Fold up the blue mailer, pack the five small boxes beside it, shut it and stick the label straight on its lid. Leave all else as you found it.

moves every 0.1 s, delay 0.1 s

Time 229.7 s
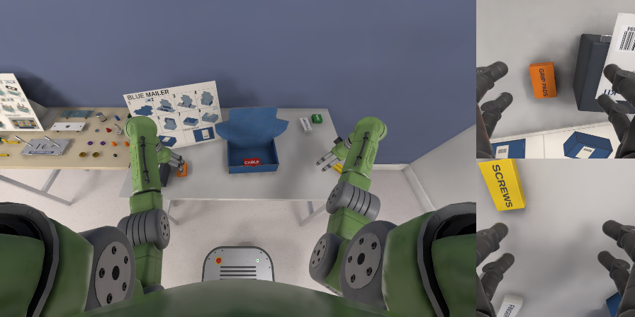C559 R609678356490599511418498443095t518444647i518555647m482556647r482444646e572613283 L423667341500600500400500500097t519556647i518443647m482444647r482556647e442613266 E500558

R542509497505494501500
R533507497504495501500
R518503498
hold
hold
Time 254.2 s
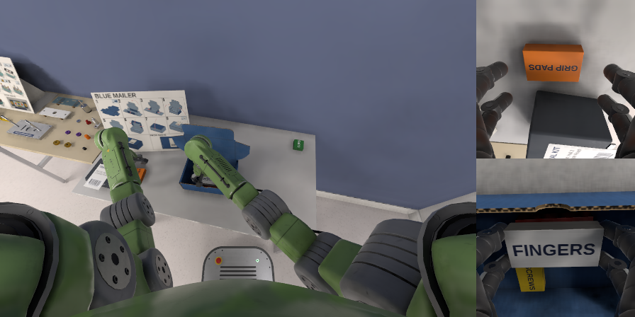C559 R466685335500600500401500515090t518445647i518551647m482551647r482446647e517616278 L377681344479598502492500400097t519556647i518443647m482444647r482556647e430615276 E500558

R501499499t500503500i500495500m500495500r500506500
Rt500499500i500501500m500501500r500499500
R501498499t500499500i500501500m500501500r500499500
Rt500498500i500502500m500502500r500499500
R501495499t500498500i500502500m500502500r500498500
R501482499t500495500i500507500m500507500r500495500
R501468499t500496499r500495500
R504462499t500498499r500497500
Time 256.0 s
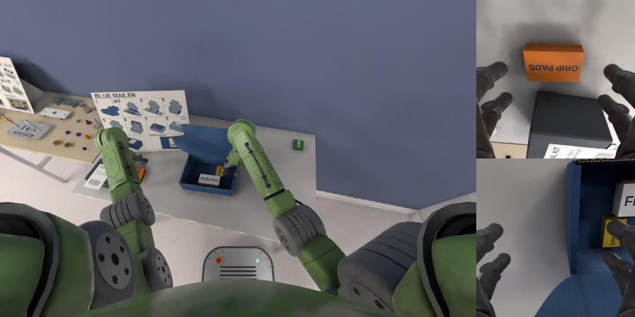C559 R504668337499600500401499517105t518439646i518560647m482560647r482440647e537615267 L377681344480598502492500400097t519556647i518443647m482444647r482556647e429614276 E500558

R554501505
R553503509501501499500
R551505515
R548506522502501499500
R545506528504501498500
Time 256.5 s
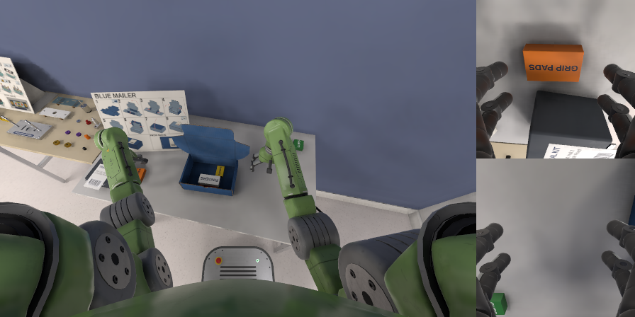C559 R530669341499600501402499518105t518439646i518560647m482560647r482440647e544617266 L377681344480598502492500400097t519556647i518443647m482444647r482556647e429614277 E500558

R540507532505501498500
R536509536505501498500
R534509538505500498500
R534509539506500498500
R534509540506501499500
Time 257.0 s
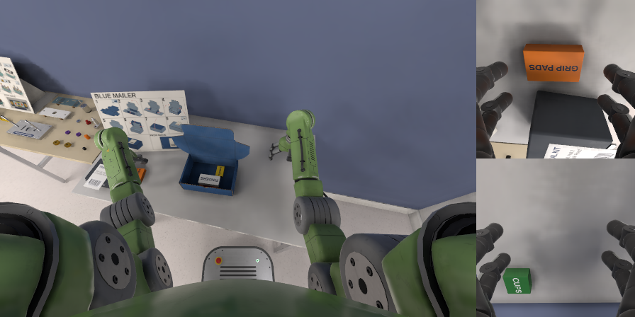C559 R555674361501600507402500519105t518439646i518560647m482560647r482440647e550618279 L377681344479598502492500400097t519556647i518443647m482444647r482556647e429614276 E500558

R533509540506501499500
R533508540506500498500
R532508538506500498500
R529507534506501499500
R523505527505501499500
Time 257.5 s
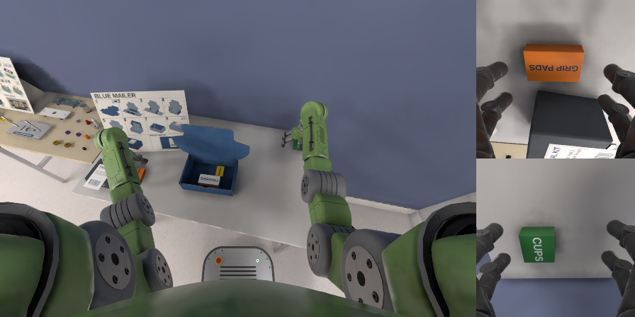C559 R573679382503599515402500520105t518439646i518560647m482560647r482440647e557613296 L377681344479598502492500400097t519556647i518443647m482444647r482556647e429615276 E500558

R512502515504500499500
hold
hold
hold
R500499499
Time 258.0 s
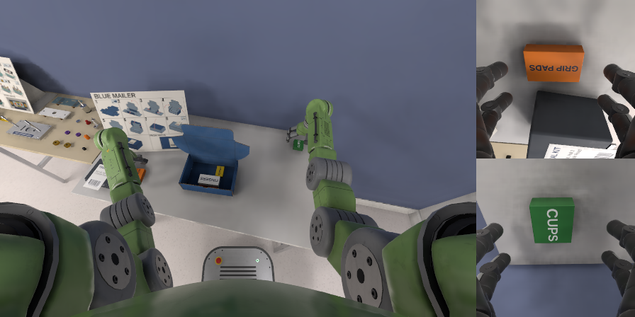C559 R579681390504598520402500521105t518439646i518560647m482560647r482440647e561610302 L377681343479598502492500400097t519556647i518443647m482444647r482556647e429614276 E500558

hold
R501505498t500506500i500495500m500495500r500505500
R502514495500501500500t500512500i500490500m500490500r500511500
R502519494500502500500t500512500i500489500m500489500r500512500
R501520496t500508500i500489500m500489500r500512500
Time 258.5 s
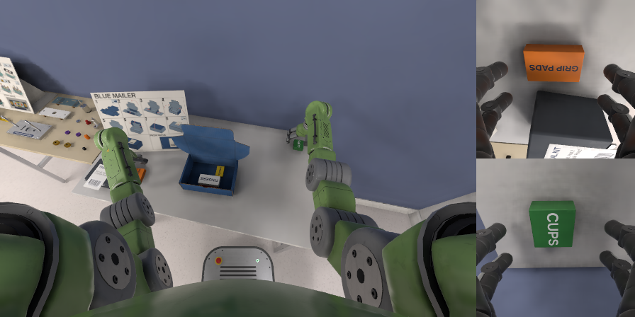C559 R580684389504598520402500521095t518445647i518556647m482556647r482444647e561611302 L377681343479598502492500400097t519556647i518443647m482444647r482556647e429614276 E500558

R500515498t500504500i500489500m500489500r500512500
R500507499t500504500i500489500m500489500r500512500
R500500499t500505500i500488500m500488500r500512500
Rt500507500i500488500m500488500r500512500
Rt500508500i500488500m500489500r500510500
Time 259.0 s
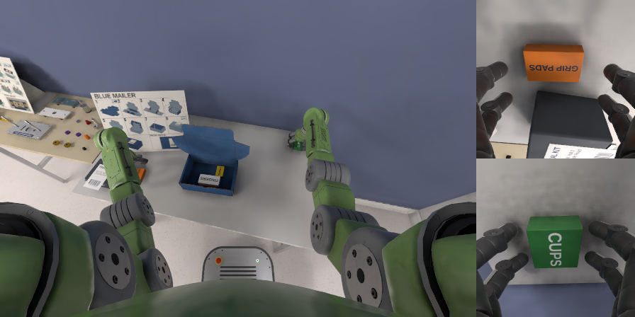C559 R580690389504598520403500522068t518455646i518539647m482539647r482462647e561613302 L377681343479598502492500400097t519556647i518443647m482444647r482556647e429614276 E500558

Rt500511500i500495500m500495500r500505500
Rt500512500i500495500m500499500r500501500
Rt500501500i500496499m500496499r500504499
Rt500501499i500489497m500489497r500511497
Rt500506498i500481495m500481495r500519495
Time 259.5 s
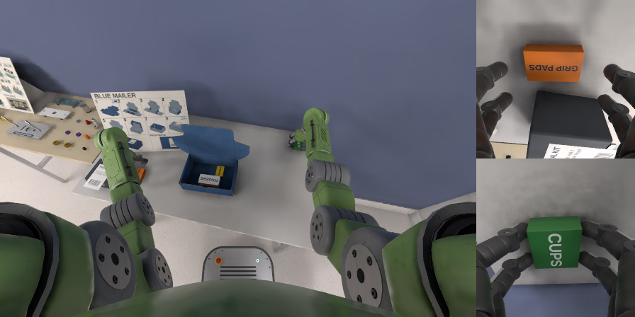C559 R580690389504598520403500522047t518468647i518531647m482532647r482468647e561613302 L377681344479598502492500400097t519556647i518443647m482444647r482556647e429614276 E500558

Rt500511498i500479494m500478494r500523494
Rt500511498i500482495m500480495
hold
Rm500482495
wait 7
R499499499
hold
hold
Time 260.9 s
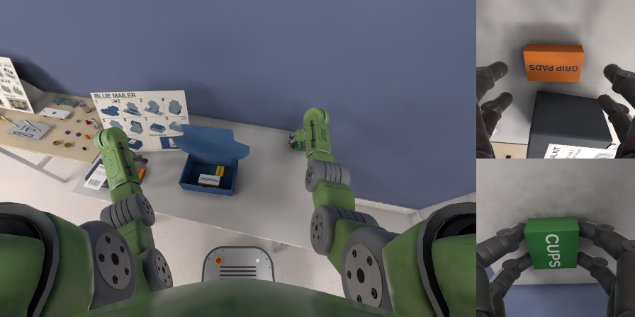C559 R580690389504598520403500522044t518467646i518527646m482528646r482469647e561613302 L377681343479598502492500400097t519556647i518443647m482444647r482556647e429614276 E500558

hold
R500484498
R498470496e497500494
R489469488499500500500e493505488
R477476478497499500500
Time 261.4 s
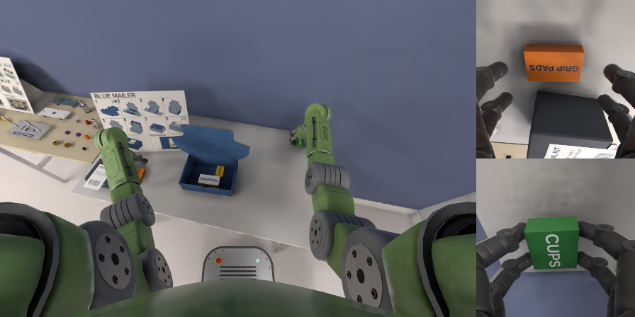C559 R579683387505598521403500523044t518467646i518527646m482528646r482469647e560613300 L377681343479598502492500400097t519556647i518443647m482444647r482556647e429615276 E500558

R468484471496499501500
R463490467496499501500
R461492465496499501500
R462493465495500501500
R462494465495500501500
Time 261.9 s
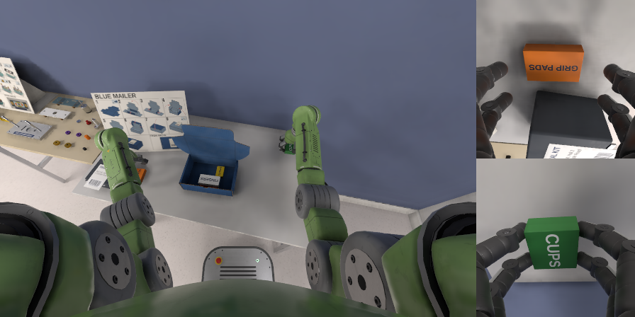C559 R560676371504599515402500521044t518467646i518527646m482528646r482469647e552619286 L377682344479598502492500400097t519556647i518443647m482444647r482556647e429615276 E500558

R461493465495499502500
R461493464495499502500
R462493464495499501500
R462493465495499501500
R461493466495499501500
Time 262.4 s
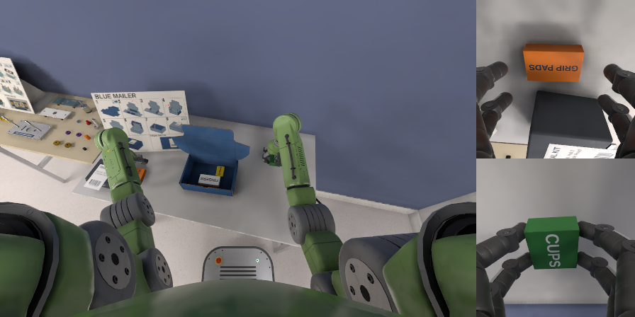C559 R539672353502600508402500520044t518467646i518527646m482528646r482469647e546620273 L377682344479598502492500400097t519556647i518443647m482444647r482556647e429615276 E500558

R458494469496499501500
R455494474497499501500
R452495482
R450496490500499501500
R449497498502499501500
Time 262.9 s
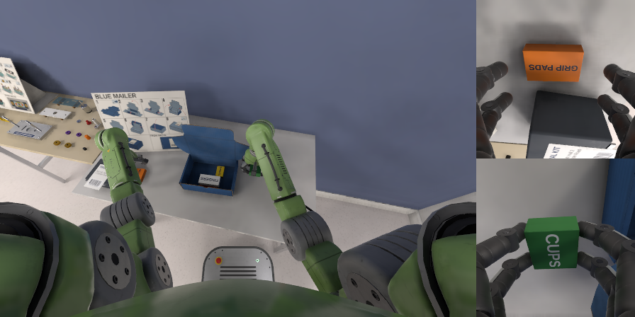C559 R514669340502600504402501519044t518467646i518527646m482528646r482469647e540618266 L377682344479598502492500400097t519556647i518443647m482444647r482556647e429615277 E500558

R449498504503499500500
R450499509504499500500
R450499511505499500500
R450499512505499500500
R450498512506499501500
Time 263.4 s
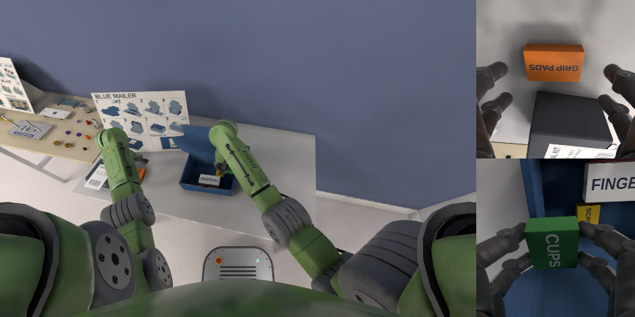C559 R487669344503599510401501517044t518467646i518527646m482528646r482469647e529615273 L377682344479598502492500400097t519556647i518443647m482444647r482556647e430615276 E500558

R450498512506499501500
R452499511506499500500
R458499510505499500500
R466498508504499500500
R482498504
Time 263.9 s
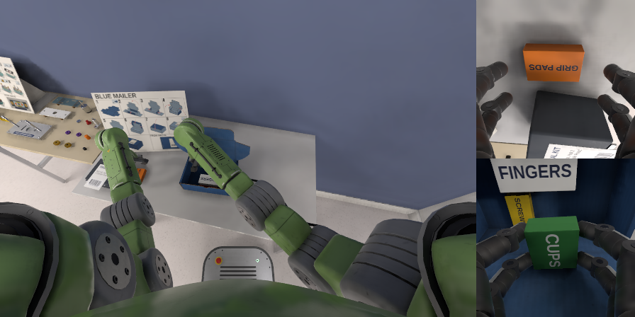C559 R461669351504598519401501515044t518467646i518527646m482528646r482469647e513609282 L377682344479598502492500400097t519556647i518443647m482444647r482556647e430615276 E500558

R495499500
hold
R502499499501500501500
hold
R501501500 L500501499t500496500i500502500m500502500r500497500
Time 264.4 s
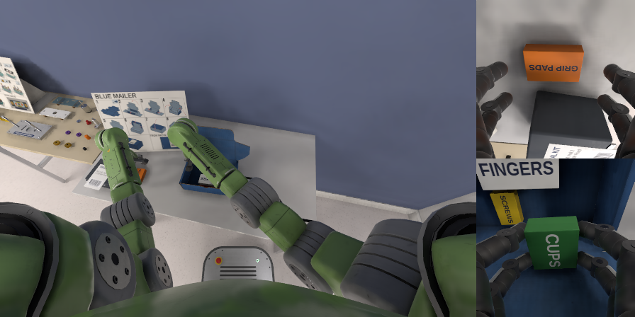C559 R458668352503598521401500515044t518467646i518527646m482528646r482469647e509608283 L377682344479598502492500400097t519556647i518443647m482444647r482556647e430615276 E500558

R501511500 L501509500t500491500i500507500m500508500r500492500
R501523499 L503517500t500488500i500511500m500511500r500488500
R501532499 L503520500i500511500m500511500r500488500
R501534499 L502518500t500495500i500511500m500511500r500488500
R501530499 L501511499t500497500i500510500m500505500r500495500
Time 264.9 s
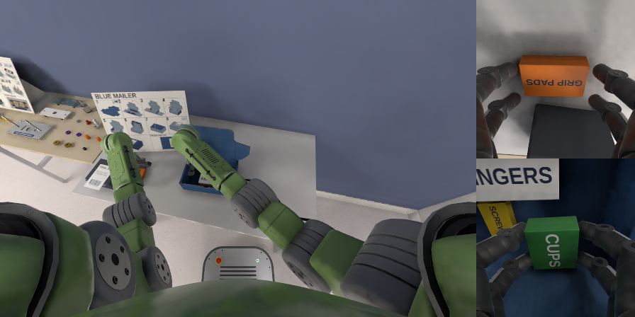C559 R458680352504598520401501515044t518467646i518527646m482528646r482469647e509610283 L378689344480598501492500400074t519544647i518454647m482455647r482544647e430616277 E500558

R501524498 Lt500496500i500505500m500505500r500495500
R501516499 Lt500494500i500501500m500499500r500500499
R501510499 Lt500501499i500507499m500508499r500492499
R501504499 Lt500497499i500516498m500516498r500484498
R501501499 Lt500492499i500524496m500524496r500478497
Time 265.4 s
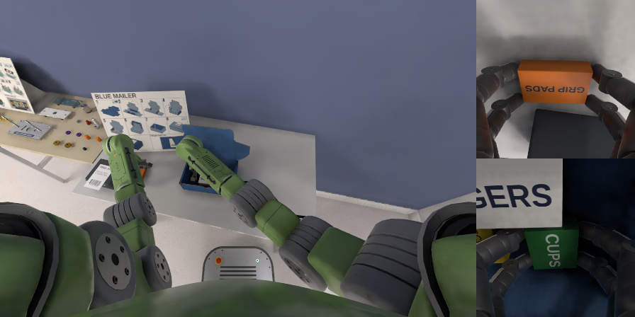C559 R458690352504598521401500515044t518467646i518527646m482528646r482469647e508613284 L378691344480598502492500400068t519542647i518458646m482458647r482541646e429617277 E500558

Lt500490499i500521497m500521497
Li500518497m500519497
Rr500523493 Lm500518497r500477496
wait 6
Rt500505499i500491498m500491498r500512497 L502485498
R501499499t500499500i500499500m500499500r500501500 L504471498499501500500
R502498499i500501500m500501500r500499500 L511468500499506499500
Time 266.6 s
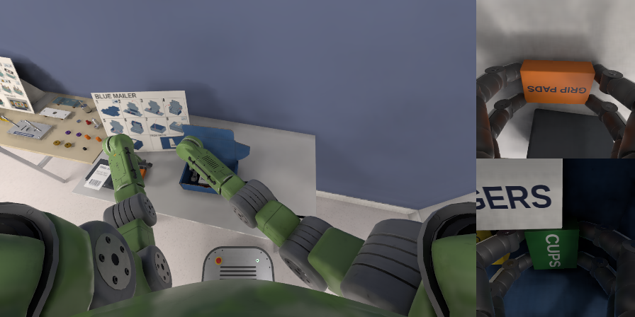C559 R458690352503598521401500515044t518467646i518527646m482529646r482469646e508613284 L378689344480598502492500400064t519542646i518461646m482461646r482541646e430617276 E500558

Rt500499500i500502500m500501500r500499500 L519474500499511497500
R501497499t500498500i500502500m500502500r500499500 L524480500498514496500
R501495499t500497500i500502500m500502500r500498500 L528486500497516495500
R501483499t500495500i500508500m500507500r500495500 L529489500498517495500
R501470499t500498500r500496500 L529489500498517495500
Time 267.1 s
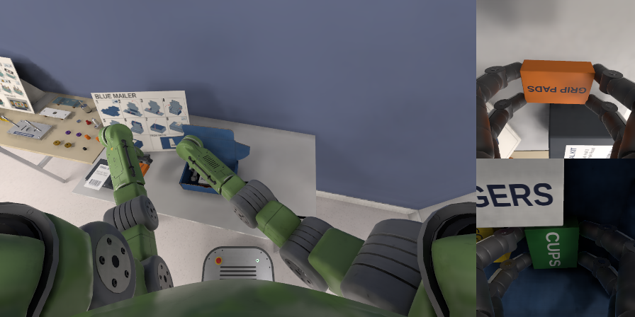C559 R458689352503598521401500515051t518464646i518530646m482532646r482466647e509613284 L388677344485599503472498404064t519542646i518461646m482461646r482541646e433613274 E500558

R500460499e502494499 L530489500497517495500
R503457498e501494500 L530489500498517495500
R510465496499499500500 L530490500498517495500
R521479491498499500500 L530491501498518496500
R534490486497499500500 L530493501499518497500
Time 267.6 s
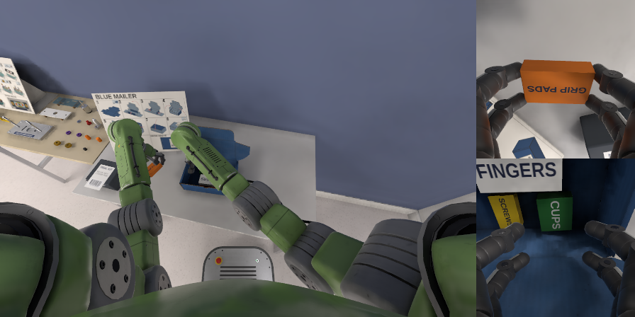C559 R460671352503598521401499514060t518461646i518538646m482538646r482462647e511612282 L404672345495600503443499418064t519542646i518461646m482461646r482541646e438612272 E500558

R543496482496499500500 L531493502500517498500
R548500479496498499500 L532494502501517499500
R549501479496498499500 L531496502502517499500
R548502479495499500500 L530498503503517500500
R547502479495499500500 L530499503504517500500
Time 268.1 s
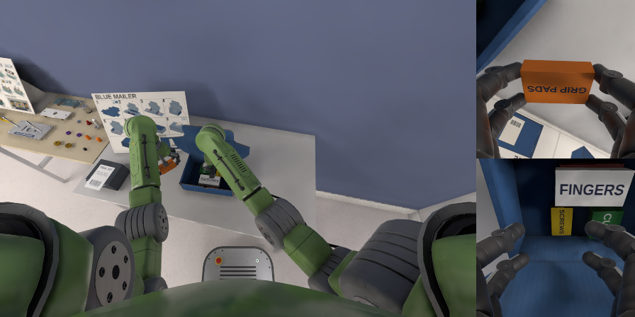C559 R479668343502599516401500512060t518462646i518538646m482538646r482462647e526618271 L419670346498600504421501439064t519542646i518461646m482461646r482541646e442612269 E500558

R548501480495498499500 L530499503504517501500
R548501480496498499500 L530499503504517501500
R548501480496498500500 L531500503504517501500
R548501480495498500500 L530499503504517501500
R549501481495498499500 L530499503504517501500
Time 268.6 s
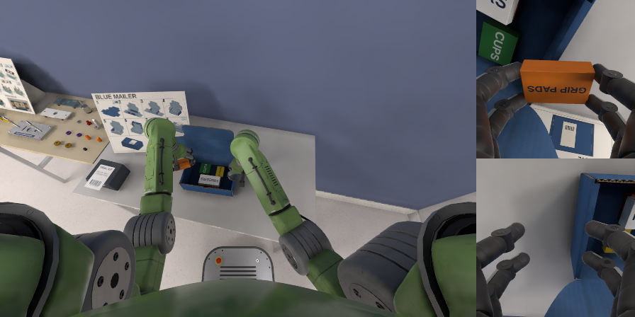C559 R507669331500600508400499508060t518462646i518538646m482538646r482462647e540620258 L437670349499599512404502471064t519542646i518461646m482461646r482541646e447614265 E500558

R549501483496499499500 L530499503504517501500
R550500489497499499500 L530499504504517501500
R551499495497498499500 L529500503503517501500
R550499503497498499500 L525500503503515500500
R550499509498498499500 L520499502503511500500
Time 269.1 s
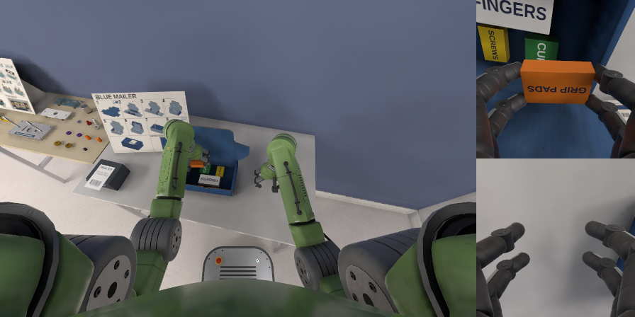C559 R531669325500600503400499505060t518462646i518538646m482538646r482462647e547620249 L452669352501598518400501501064t519542646i518461646m482461646r482541646e450616264 E500558

R549498515 L511499501502506500500
R547497519500499499500
R546496522500498499500
R544496522
R539497519
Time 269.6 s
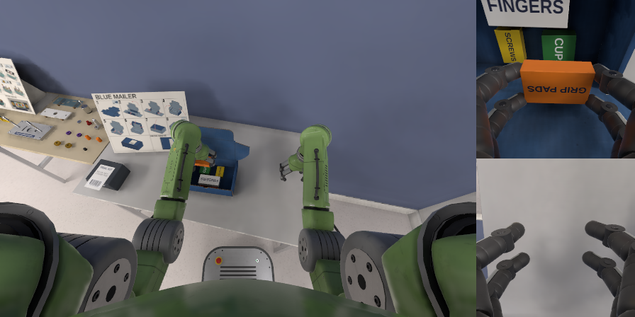C559 R560667333499600500400499502060t518462646i518538646m482538646r482462647e550620258 L459669352503598521401500515064t519542646i518461646m482461646r482541646e451617263 E500558

R531497515501499499500
R518498508
hold
R500499499
Re501505503
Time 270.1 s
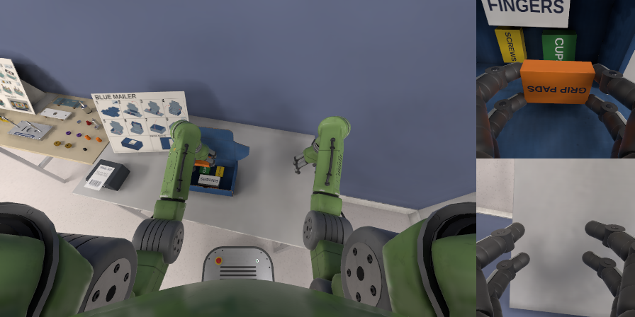C559 R573667340500600500400500500060t518462646i518538646m482538646r482462647e554619266 L459669352503598521401500514064t519542646i518461646m482461646r482541646e450617262 E500558

hold
hold
hold
hold
hold
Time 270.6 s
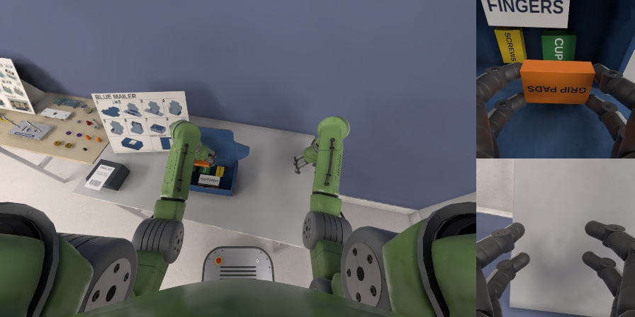C559 R573667340500600500400500500060t518462646i518538646m482538646r482462647e554620267 L459669352503598521401500514064t519542646i518461646m482461646r482541646e450617263 E500558

R499499499
hold
R499499499
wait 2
L500513499
L500527499
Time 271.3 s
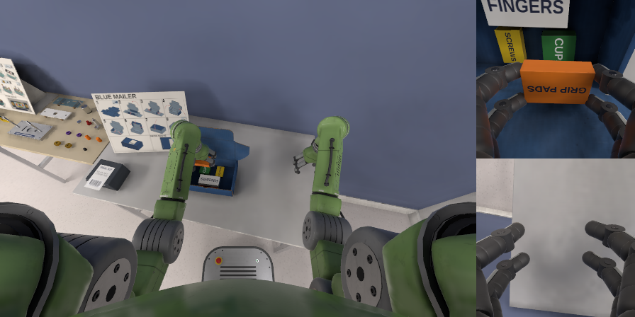C559 R573666340500600500400500500060t518462646i518538646m482538646r482462647e554620266 L459669352503598521401500514064t519542646i518461646m482461646r482541646e450617263 E500558

L500531499
L500528500
L500521499
L500513498
L500505498
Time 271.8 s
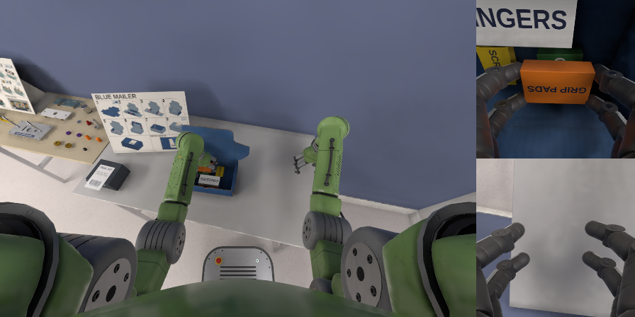C559 R573666340500600500400500500060t518462646i518538646m482538646r482462647e554620266 L459684352503598520401500515064t519542646i518461646m482461646r482541646e450622262 E500558

L500501499
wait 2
Lt500493500i500513499m500514498r500483498
L500500499t500498500i500504500m500505500r500494500
Lt500501500i500499500m500499500r500501500
L499499499t500501500i500499500m500499500r500501500
